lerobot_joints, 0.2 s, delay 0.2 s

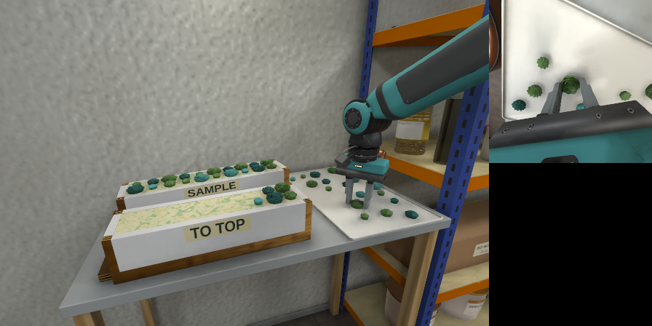R joints -10 7 114 0 59 65, 666 103 17, 0 0 -100, 82 57 0, 34. Camera 184 507 334, 92 -20 -33, -23 -97 -5
{"j1.pos": -9.7, "j2.pos": 7.3, "j3.pos": 114.2, "j4.pos": -0.2, "j5.pos": 58.5, "j6.pos": 64.8, "grip.pos": 31}

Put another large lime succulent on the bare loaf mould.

{"j1.pos": -10.2, "j2.pos": 6.1, "j3.pos": 112.1, "j4.pos": -0.2, "j5.pos": 61.7, "j6.pos": 65.2, "grip.pos": 28}
